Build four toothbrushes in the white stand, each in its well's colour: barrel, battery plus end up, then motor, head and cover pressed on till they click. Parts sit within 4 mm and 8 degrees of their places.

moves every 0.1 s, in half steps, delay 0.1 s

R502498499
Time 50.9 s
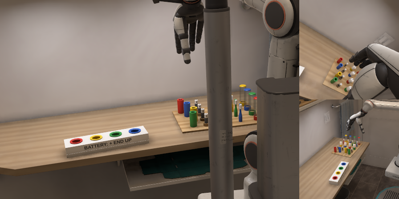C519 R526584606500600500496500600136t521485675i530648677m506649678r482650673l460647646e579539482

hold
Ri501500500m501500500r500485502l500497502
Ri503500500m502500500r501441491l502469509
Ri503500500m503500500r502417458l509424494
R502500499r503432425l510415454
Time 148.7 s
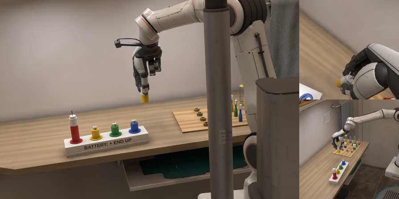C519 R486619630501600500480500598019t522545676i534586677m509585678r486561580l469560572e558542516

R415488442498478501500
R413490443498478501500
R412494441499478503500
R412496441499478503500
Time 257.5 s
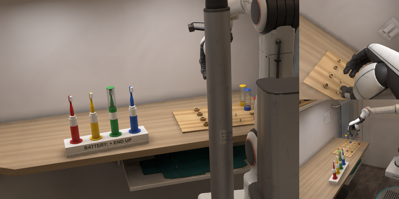C519 R554612627498600500491500600035t521538676i534594678m509595678r486557594l470556585e573538492

R599526521499516498500
R599528521498516496500
R599528521500514496500
R597532520501514497500
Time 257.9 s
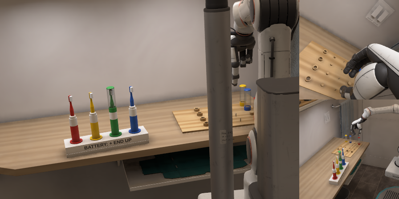C519 R575618632498600499502501600035t521538676i534594678m509595678r486557594l470556585e573538496

R590538521501514497500
R578548518501512497500
R560554512501510497500
R536548506501506497500
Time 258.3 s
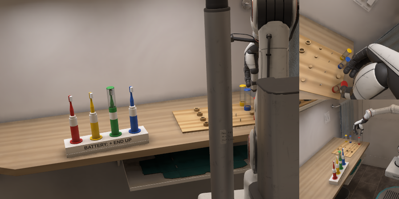C519 R594627636499600499511501599035t521538676i534594678m509595678r486557594l470556585e574539504

R514536502
R502518499
R499506498
hold
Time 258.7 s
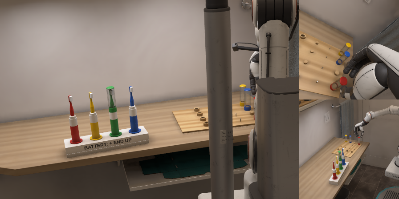C519 R597634637499600500513500599035t521538676i534594678m509595678r486557594l470556585e576539508

hold
hold
hold
R497498499
hold
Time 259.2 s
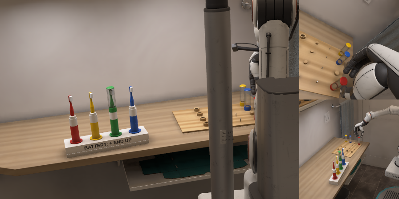C519 R597634637500600500513500599035t521538676i534594678m509595678r486557594l470556585e576539507

hold
hold
R502512499
R503526501t500501501i500497500m500497500
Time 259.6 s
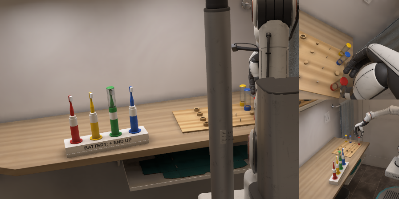C519 R596634637500600500513500599035t521538676i534594678m509595678r486557594l470556585e575539507

R502532499t500504501i500494500m500495500
R501528497t500504500m500494500
R501514497t500506500i499494500m500494500
Rt500505500i499494500m500494500
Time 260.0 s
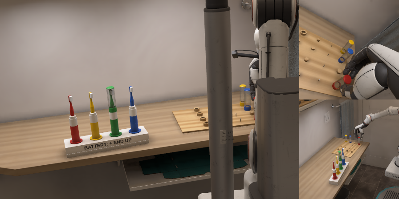C519 R597641637500600500513500599026t521541677i534589678m509589678r486557594l470556585e576540510

R499498498t500505500i500494500m500494500
Rt500500499i500499499m500498499
Rt501506498i499497499m500498499r500500499l500500499
Rt501512497i499496498m500497498r500500496l500500496
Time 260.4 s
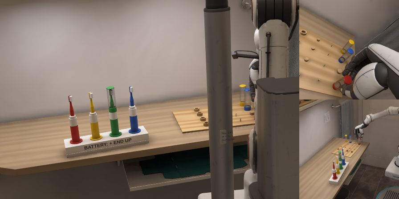C519 R597641637500600500513500599022t521542677i534586678m509585678r486557594l470556585e576540510

Rt501515496i499493498m500495498l501500496
Rr500500496l501501496
R502496499r500500496l501501496
R500480500t501512497r500500496
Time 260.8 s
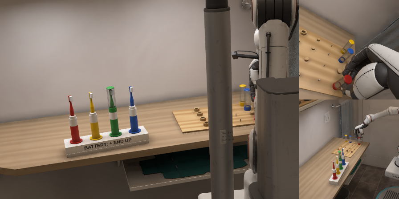C519 R597641637500600500513500599019t521545676i534586678m509585678r486557589l470556580e576540510

R499460498r500501496l500501497
R497434497r500501496l500501497
R492418497
R478408495500498500500t502512497r499501496l500501497
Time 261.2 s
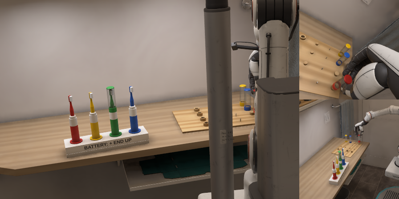C519 R596631637500600500513500599019t521545676i534586678m509585678r486557584l470558576e575539507

R465408491500494500500
R450414487498492501500
R439420486498492501500r500502499l500501499
R426430483500490500500
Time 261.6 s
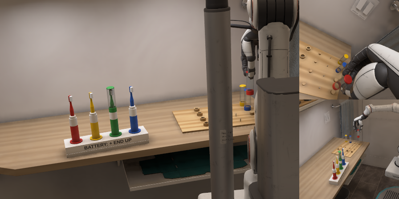C519 R588611635500600500509500600019t521545676i534586678m509585678r486558581l469559573e574538501

R417438480500488500500
R411448478498488501500r499502499
R410454479498488501500
R404462477499488503500
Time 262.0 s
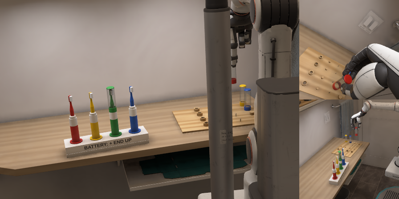C519 R569599631501600501501499600019t521545676i534586678m509585678r485561580l469560573e573538495

R402466476499486503500
R402470476499486503500
R402476478499486503500
R400480477499486503500
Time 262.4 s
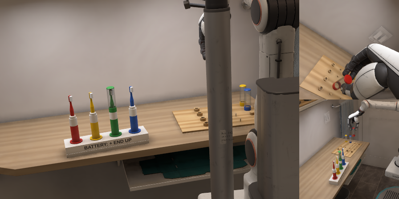C519 R548592626501600500491500600019t521545676i534586678m509585678r485561580l469560573e573538492

R399482475498486501500
R399486475498486501500
R402488476499486503500
R400490477499486503500
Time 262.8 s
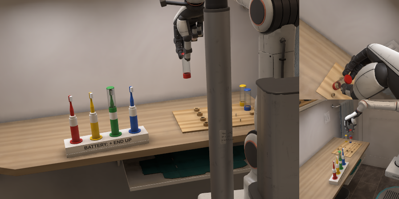C519 R526588621501600500481500598019t521545676i534586678m509585678r485561580l469560573e573538493

R402490476501486502500
R400492477499486503500
R400492477499486503500
R400494477499486503500
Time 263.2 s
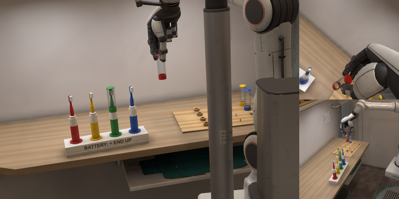C519 R503586616501600500471500596019t521545676i534586678m509585678r485561580l469560573e571538498

R399492475501486502500
R401492474499486503500
R402494476500486504500
R402494478500486504500
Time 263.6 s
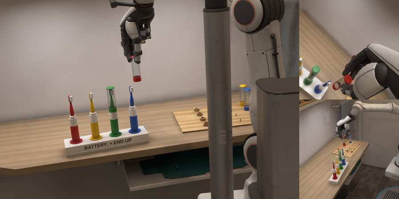C519 R481585610501600500461501592019t521545676i534586678m509585678r485561580l469560573e565539504

R402494476501488502500
R402494476501488502500
R399494475499486503500
R402494476499486503500
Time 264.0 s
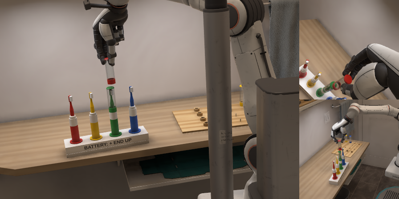C519 R456584605501600500451501587019t521545676i534586678m509585678r485561580l469560573e552542512

R400496477499486503500
R402498476501486502500
R410500479501488502500
R422502482500490504500
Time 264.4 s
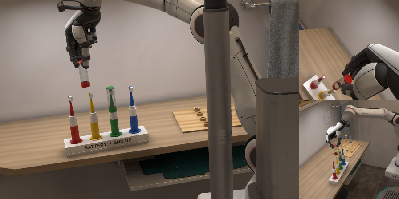C519 R434583600502600500443501582019t521545676i534586678m509585678r485561580l469560573e538549519

R441508487500492504500
R470514492499494503500
R489518494
R499512498
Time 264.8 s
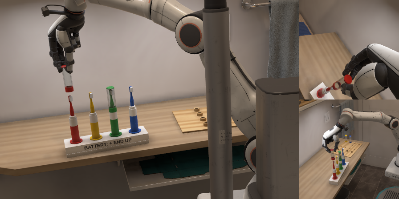C519 R425586597501600500439501579019t521545676i534586678m509585678r485561580l469560573e532552521

hold
R504498500501500502500t503512497m499494497
hold
hold
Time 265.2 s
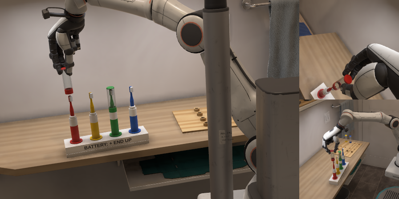C519 R425587598500600500439500579019t522545676i534586678m509584677r485561580l469560573e533552521

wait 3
R504496498
hold
Rt501512497i498492497m500496498
R504498498
hold
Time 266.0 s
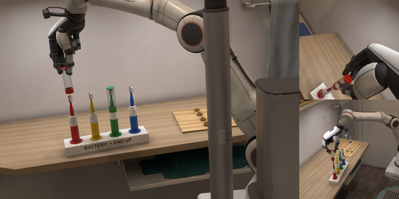C519 R425587598500600500439500580019t522545676i534586678m509584677r485561580l469560573e533552521

R505502498499500503500
R508508494498500505500
R508510494496500506500
R505510496
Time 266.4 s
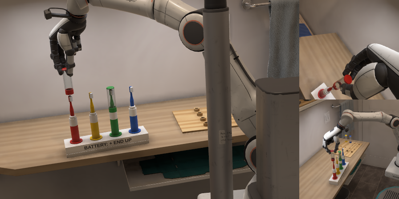C519 R426589597498600499439500579019t522545677i533586678m509584677r485561580l469560573e536550519

R502512499
R501516497
R503524497
R504536498t500512497i499492498m500496499
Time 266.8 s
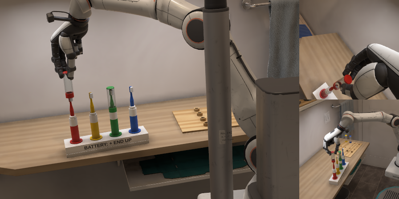C519 R426592597497600498439500579019t522545677i533586678m509584677r485561580l469560573e537549519

R503544501
R501546502
R500546500
R502544499
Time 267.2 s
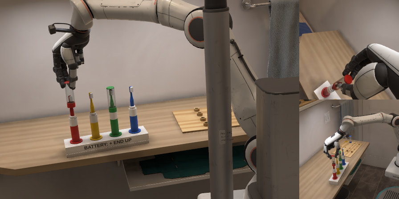C519 R426601597497600498439500579019t521545676i534585678m509585678r485561580l469560573e538549518

R504536498
R504524498
R502512499
hold
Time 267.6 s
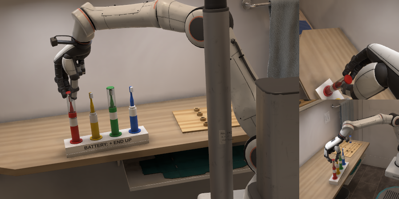C519 R425610597497600498439500579019t521545676i534585678m509585678r485561580l469560573e538548518

R502500499
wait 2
R503508497t503521494i498488496m500491496r500500501l501499501
R503516497t505533488i497482493m499485493
R504520498t505536487i496480493m499484493
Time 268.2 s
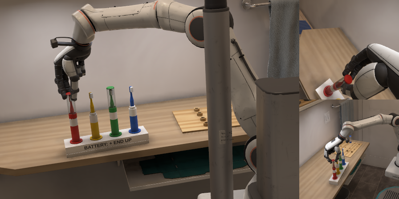C519 R425610597496600498439499579018t521545676i534585678m509584677r485561580l469559573e539548518

R505528498t505536486r500500499l500500499
R505532496
R505536496i497482493m499484493r500501499
R504538498
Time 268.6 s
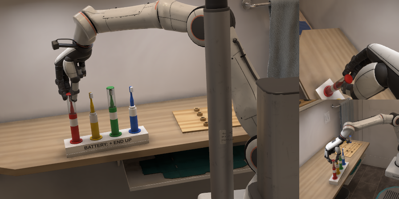C519 R426611597495600499439498579017t521546676i534585678m508584677r486560580l468559573e539548517

hold
hold
hold
R504526498
R502516499t503527491i497486496m500488495
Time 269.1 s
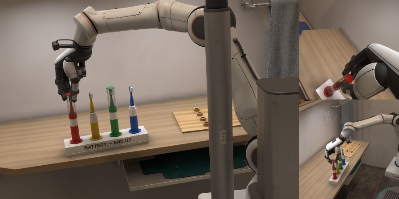C519 R426611597495600499439498579016t521547676i535585678m508584677r486561580l468559572e539548517

R500510500t501509498i499495499m500496499
R500502500t500499500i500501500m500501500
R504502500
R504502500t500499500i500502500m500502500
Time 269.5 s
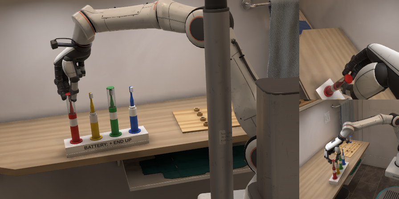C519 R425611597497600498439500579020t521544676i535587678m508585677r486561580l468559572e538549518

Rt500499500i500502500m500502500
R502496499t500499500i500502500m500502500
R502480499t500494500i499507500m500507500r500497504l501498504
R504460498i499506500m501507500r500498504
R512448501500502500500t501496500i499504500r500497509l501498508
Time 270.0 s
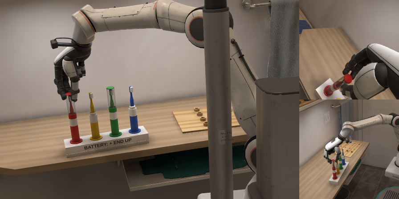C519 R425610597497600498439500579026t521542676i535591678m508589677r486560581l468558573e538549518

R524450509500504500500m501502501r500499506l501499506
R547462523500508500500
R570474534500512500500r500500503l501500502
R589486541499516498500r500499504l501500503
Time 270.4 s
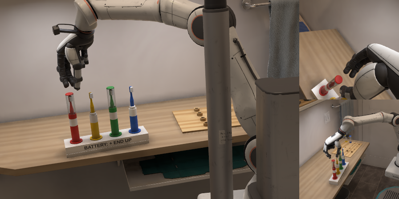C519 R431600600497600498442500581035t522538676i534595678m509594678r486558589l469556581e541547518

R597494544499518498500r500500503
R600502547499518498500r500500503
R601504549501518497500
R600506547501518497500
